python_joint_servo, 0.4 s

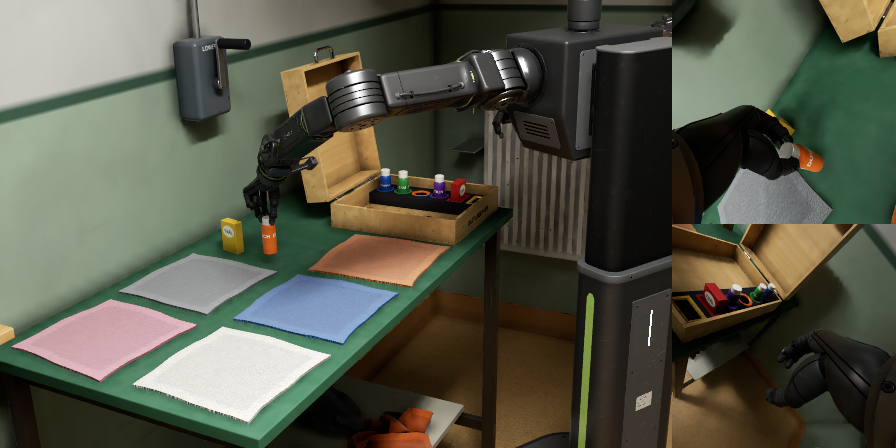R joints 94 66 -109 108 88 -37 -3, 511 -232 983, 0 0 -100, 71 70 0, 37, tips 13 14 105, 20 64 106, 5 65 106, -9 34 55, -18 33 50. L joints 56 95 -83 96 82 -26 12, 433 539 928, 0 0 -100, -100 -8 0, 18, tips 13 -23 104, 20 -54 105, 5 -54 105, -8 -34 48, -18 -34 44. Torso joints 779. Base. Camera -1177 1295 1532, 82 -47 -33, -51 -86 -4
right.servo_j([1.634, 1.146, -1.902, 1.888, 1.538, -0.652, -0.050])
right.gripper.move(0.037)
right.move_thumb(0.013, 0.014, 0.105)
right.move_index(0.020, 0.064, 0.106)
right.move_middle(0.005, 0.065, 0.106)
right.move_ring(-0.009, 0.034, 0.055)
right.move_little(-0.018, 0.033, 0.050)
left.servo_j([0.970, 1.656, -1.448, 1.674, 1.423, -0.451, 0.215])
left.gripper.move(0.018)
left.move_thumb(0.013, -0.023, 0.104)
left.move_index(0.020, -0.054, 0.105)
left.move_middle(0.005, -0.054, 0.105)
left.move_ring(-0.008, -0.034, 0.048)
left.move_little(-0.018, -0.034, 0.044)
torso.move(0.779)
base.move(0.000, 0.000, 0.000)

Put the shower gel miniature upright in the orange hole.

right.servo_j([1.633, 1.145, -1.903, 1.887, 1.539, -0.652, -0.051])
right.gripper.move(0.038)
right.move_middle(0.005, 0.064, 0.106)
left.servo_j([1.157, 1.740, -1.377, 1.826, 1.449, -0.707, 0.212])
left.gripper.move(0.003)
left.move_thumb(0.014, -0.038, 0.100)
left.move_index(0.019, -0.048, 0.104)
left.move_middle(0.005, -0.046, 0.102)
left.move_ring(-0.009, -0.035, 0.047)
left.move_little(-0.018, -0.035, 0.043)
